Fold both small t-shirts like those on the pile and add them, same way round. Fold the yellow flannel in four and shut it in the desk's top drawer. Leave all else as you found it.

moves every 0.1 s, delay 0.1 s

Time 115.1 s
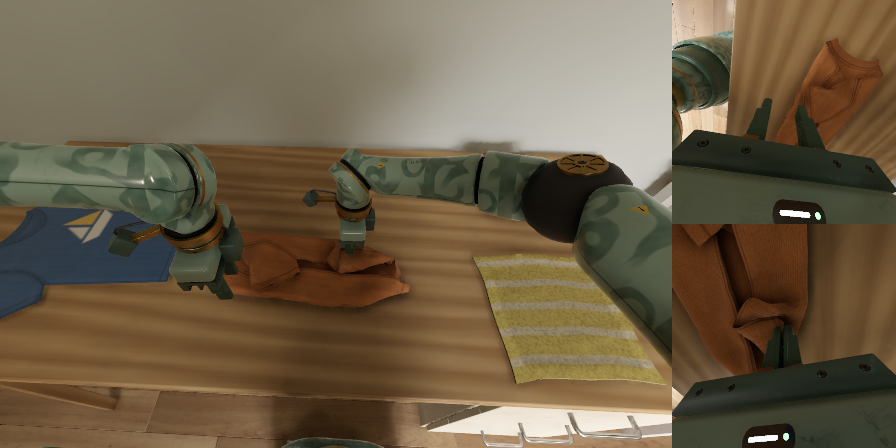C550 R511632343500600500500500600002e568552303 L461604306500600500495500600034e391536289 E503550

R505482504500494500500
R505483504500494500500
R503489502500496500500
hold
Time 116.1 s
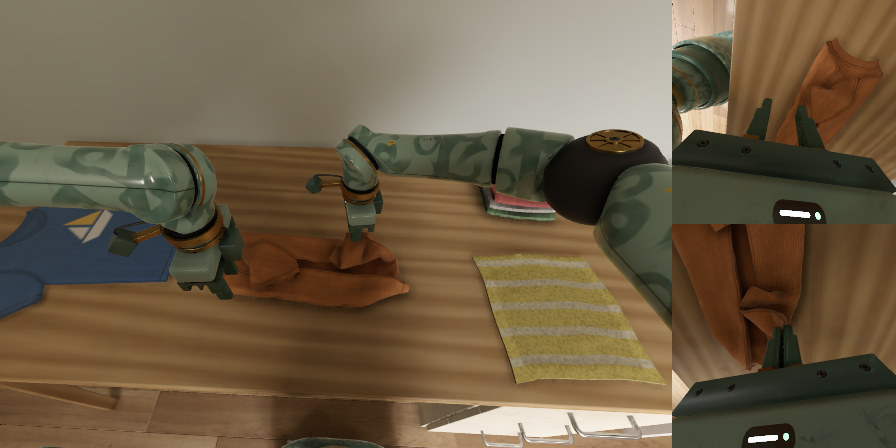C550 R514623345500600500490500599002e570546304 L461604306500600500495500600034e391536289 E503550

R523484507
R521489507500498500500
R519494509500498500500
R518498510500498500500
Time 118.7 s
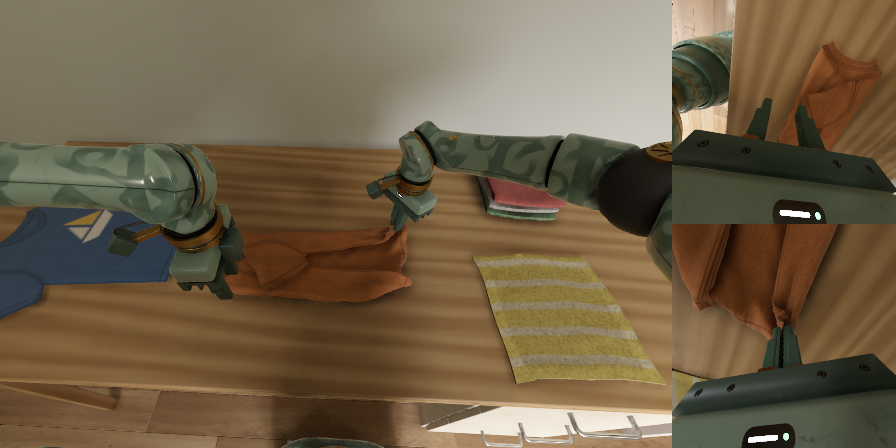C550 R538627355493600502440494580002e585548302 L461604306500600500495500600034e391536289 E503550

R501492486501485506500
R501494486501485505500
R501496487502484506500
R501498488502485506500
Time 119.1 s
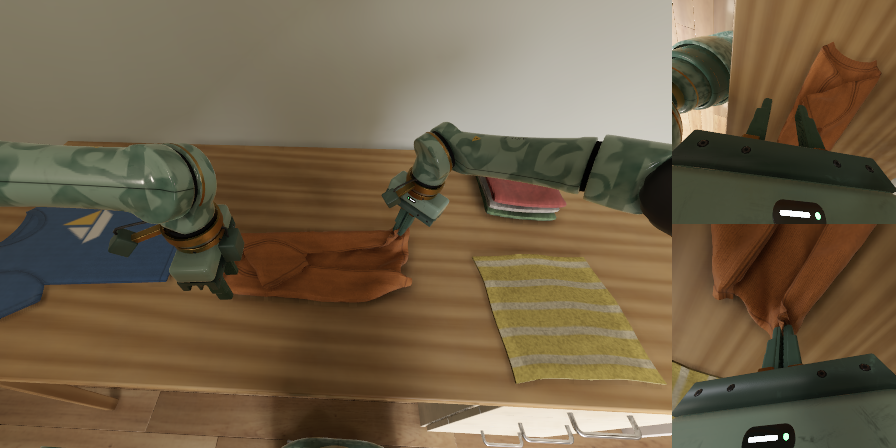C550 R539624350484599501424487564002e594546299 L461604306500600500495500600034e391536289 E503550

R501501488503486506500
R500503488504486506500
R500504488504485507500
R500505488504485507500
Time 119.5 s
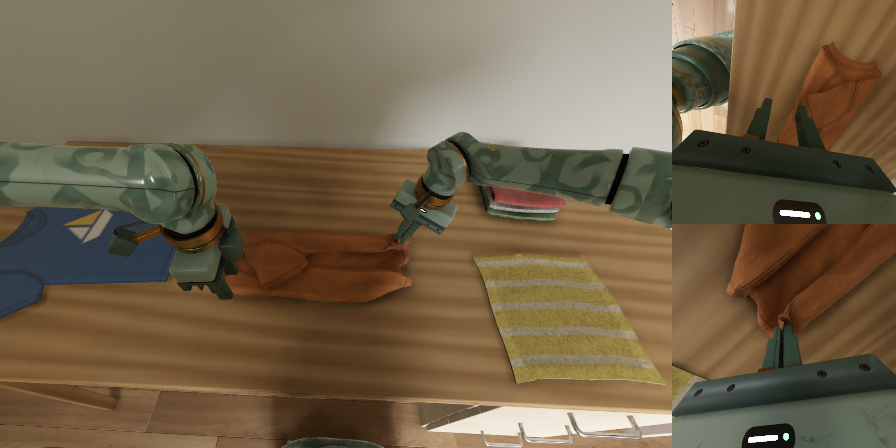C550 R539625345475597502414477545002e601548295 L461604306500600500495500600034e391536289 E503550

R500507488504486507500
R500508488505486507500
R499510487505486507500
R498514487505487507500
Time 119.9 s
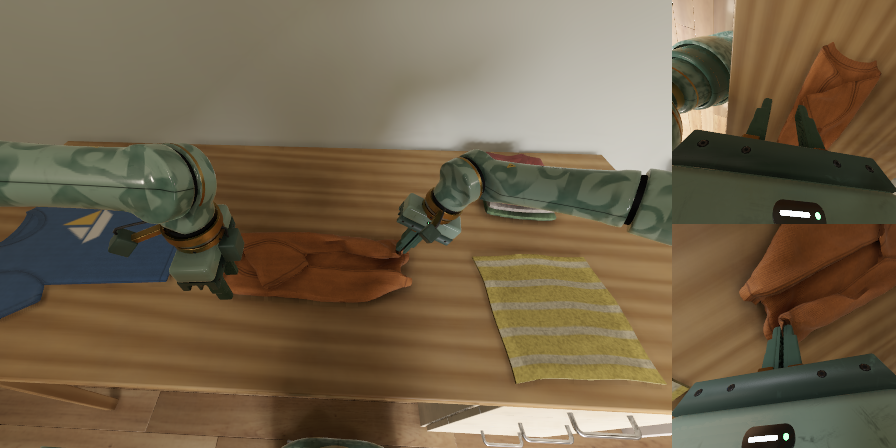C550 R539628340465594502409465524002e607551291 L461604306500600500495500600034e391536289 E503550

R499517488505488507500
R500511492504492505500
R500503497
hold
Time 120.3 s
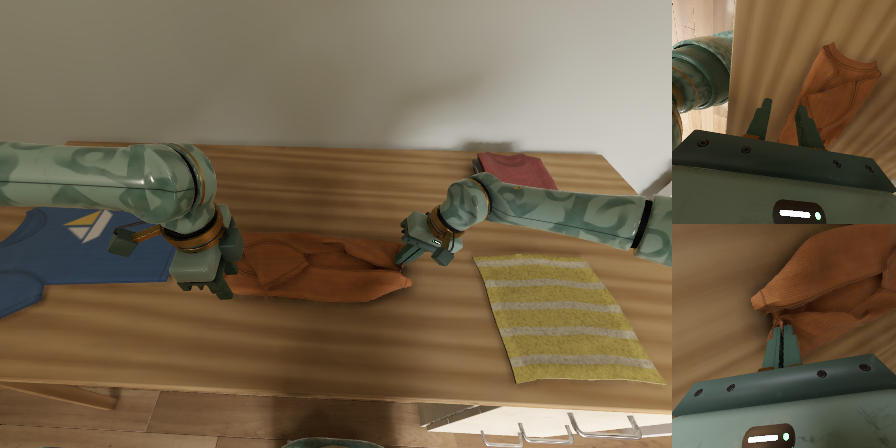C550 R539634336457590501410457509002e610556287 L461604306500600500495500600034e391536289 E503550

hold
hold
hold
R504496499500500501500
R507494499500500503500
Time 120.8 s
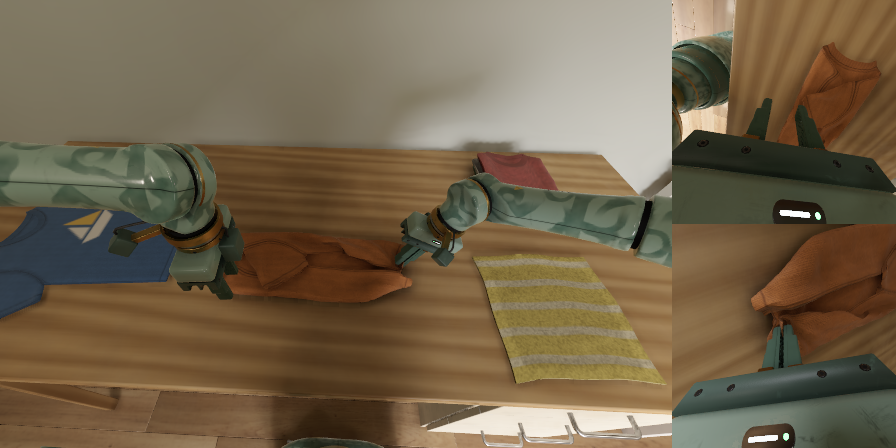C550 R539634336457590501410457509002e610556287 L461604306500600500495500600034e391536289 E503550

R510495499500500505500
R510498498500500505500
R510502498500500504500
R508504498500500503500
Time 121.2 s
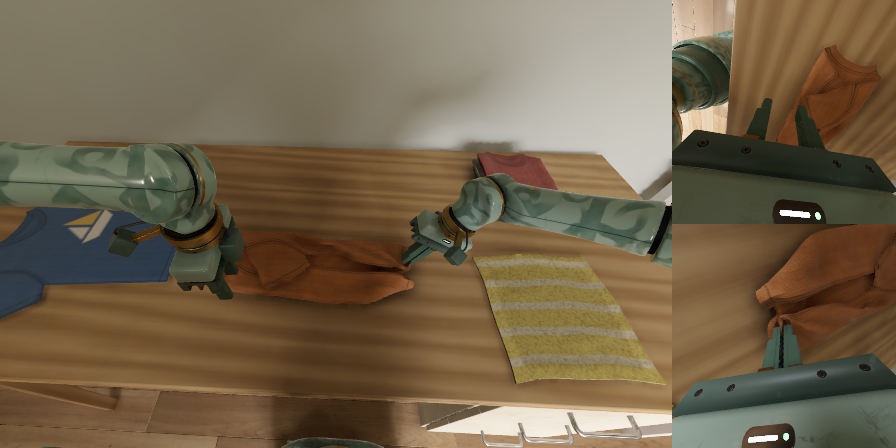C550 R543632336452588501413452509002e614557284 L461604306500600500495500600034e391536289 E503550

R506503499
hold
hold
hold
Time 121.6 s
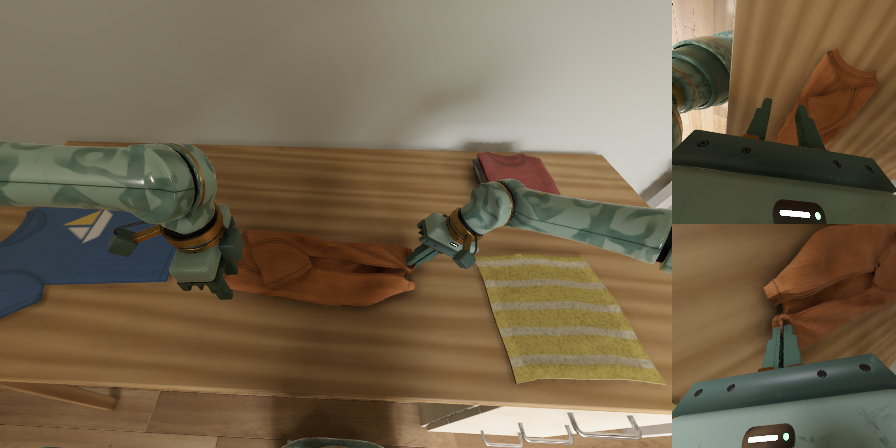C550 R545633335450587501414450509002e616558282 L461604306500600500495500600034e391536289 E503550

hold
R499499500500500499519
R498499500500500498500
R498499499500500497500
R498499499500500497500
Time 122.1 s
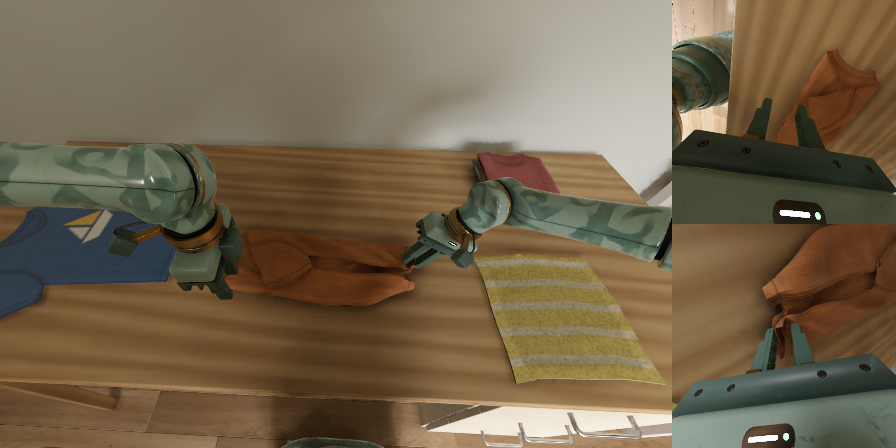C550 R545633335452588501413452509021e615557283 L461604306500600500495500600034e391536289 E503550

R499499500500499497500
R499499500500500497500
R499499500500500498500
hold
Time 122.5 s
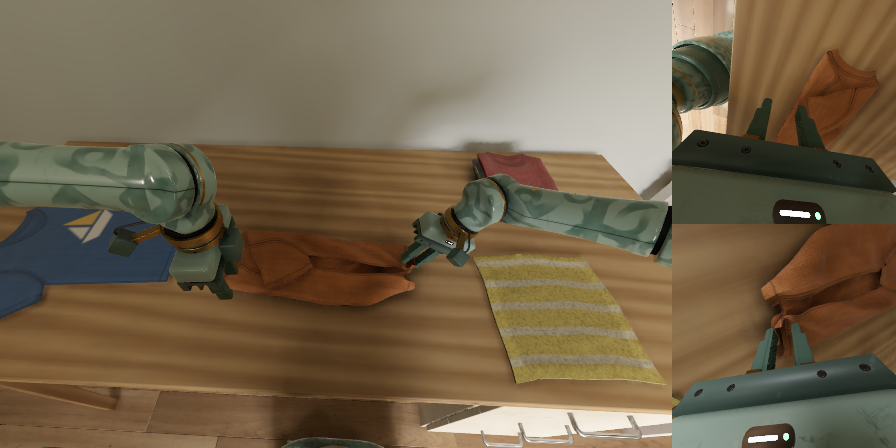C550 R544633335455590501411456509021e614556284 L461604306500600500495500600034e391536289 E503550

hold
hold
R507500498499501493506
R514500497498503486500
R515499498498503484500
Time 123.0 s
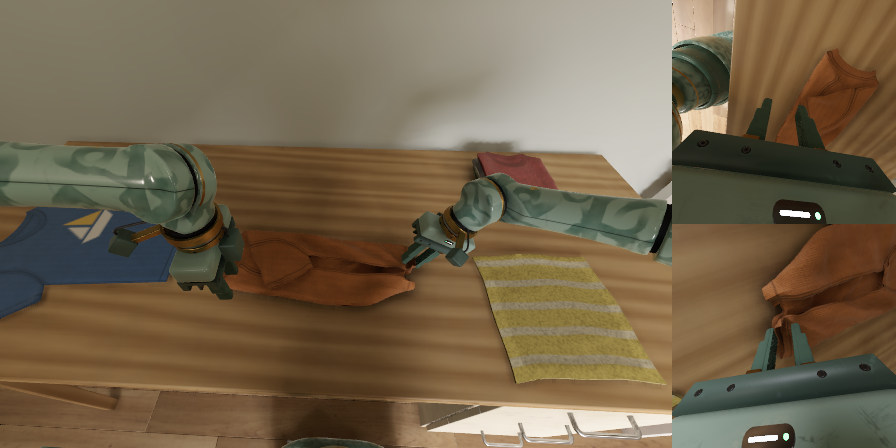C550 R545633335459591501409459509023e614555285 L461604306500600500495500600034e391536289 E503550

R511499498498504485500
R506498498498509489500
R502496498498513493500
R500494497498515496500
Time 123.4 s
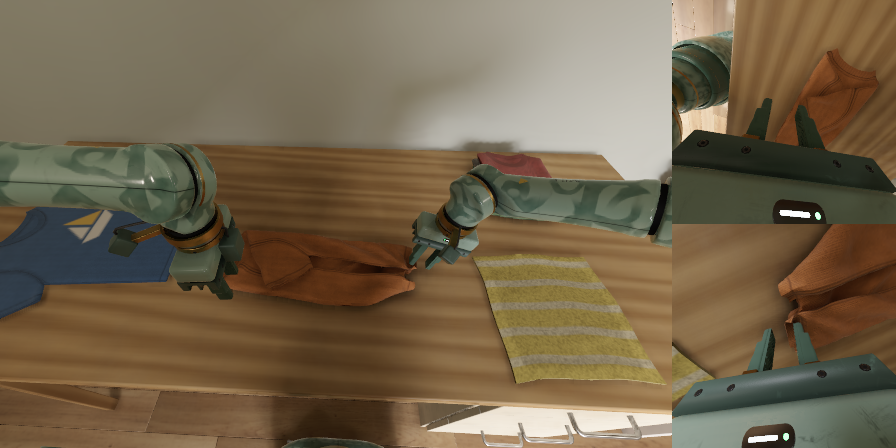C550 R550633334479598501404479518027e611550289 L461604306500600500495500600034e391536289 E503550

R500492496497516497500
R499489496497516498500
R499488495497516498500
R499489495498516497500
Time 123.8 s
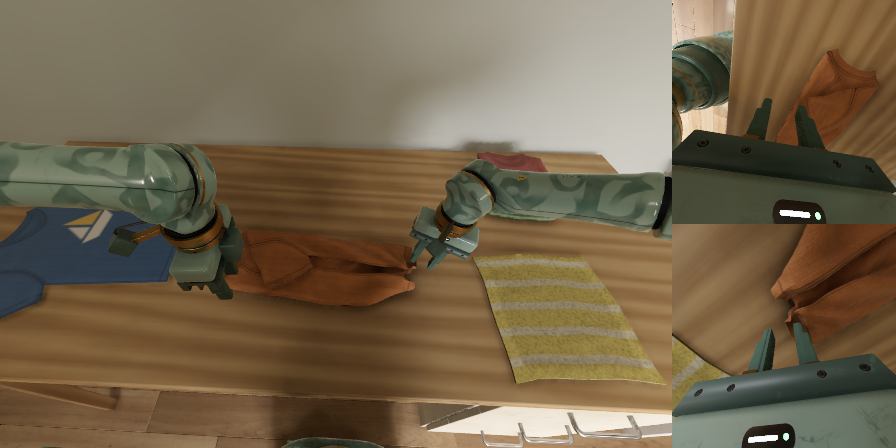C550 R550630333483599501409484538027e611548289 L461604306500600500495500600034e391536289 E503550

R499489495498516497500
R498490495497516497500
R498492496497516497500
R498494496498516497500
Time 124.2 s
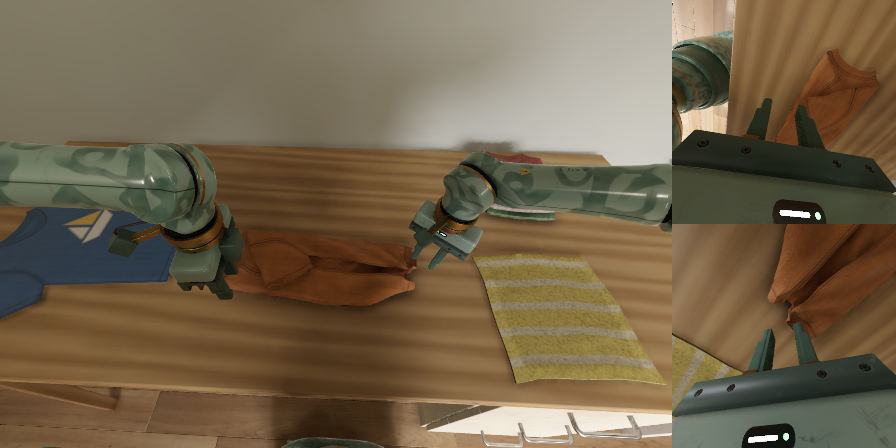C550 R549625331488599501422490562027e611545290 L461604306500600500495500600034e391536289 E503550

R498497496498515498500
R498499496499516498500
R497500496499516498500
R496500496499516498500
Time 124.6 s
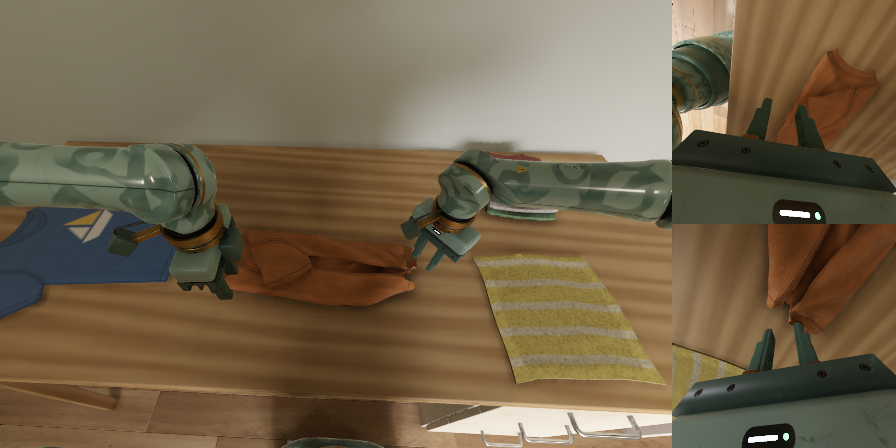C550 R549624330492600501439494579027e610545290 L461604306500600500495500600034e391536289 E503550

R496500496499516498500
R496500496499516498500
R495500497499516498500
R494501496499517498500
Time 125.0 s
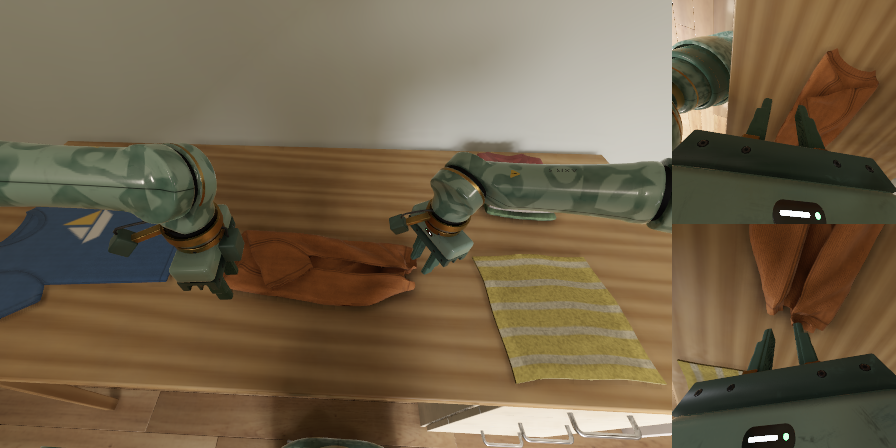C550 R547624328495600501459497591027e609546291 L461604306500600500495500600034e391536289 E503550

R493502496500516498500
R493502497500516499500
R493502497499516499500
R493503497499516498500
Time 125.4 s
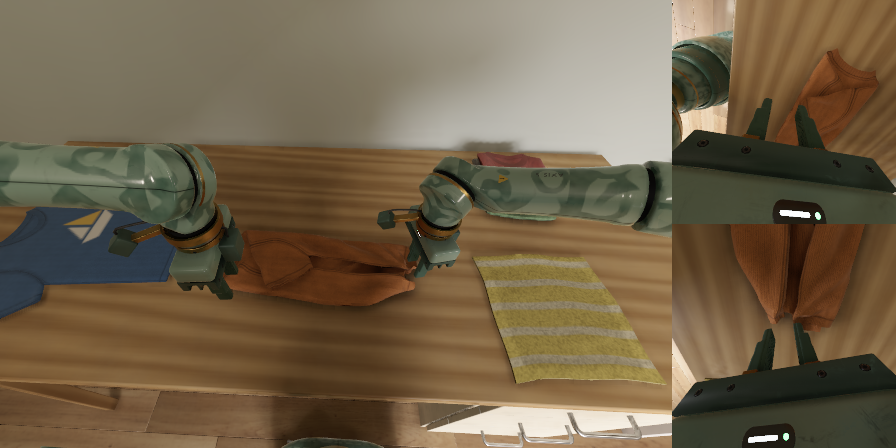C550 R544625327497600501483498599027e606547292 L461604306500600500495500600034e391536289 E503550

R492504497499515498500
R495503498500510499500
hold
hold
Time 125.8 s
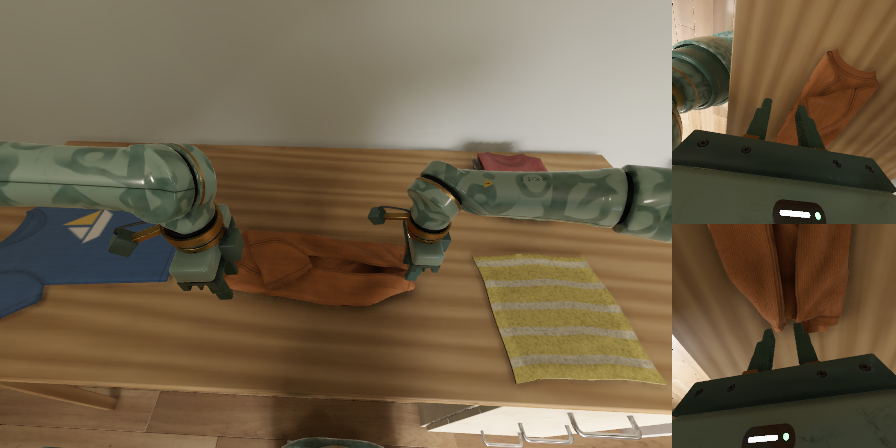C550 R541626326499600500504500600027e604549294 L461604306500600500495500600034e391536289 E503550

hold
R500505499
R499511498
R499515497
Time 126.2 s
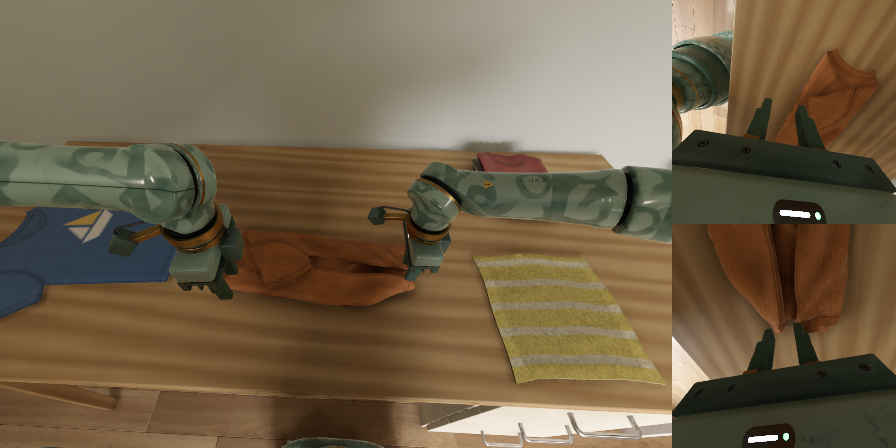C550 R541627326499600500504500600027e604550294 L461604306500600500495500600034e391536289 E503550

R499515497
R500514498
R500513498
R499508498
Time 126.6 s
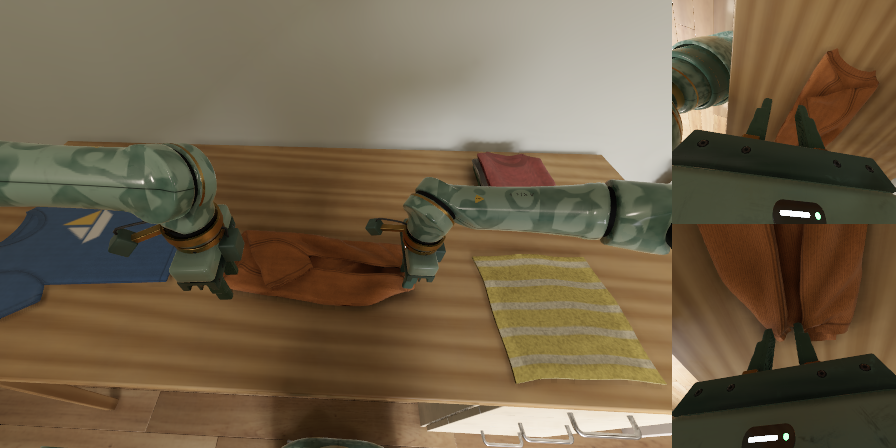C550 R541633325499600500504500600027e602553293 L461604306500600500495500600034e391536289 E503550

hold
hold
hold
hold
R501499500500500500493
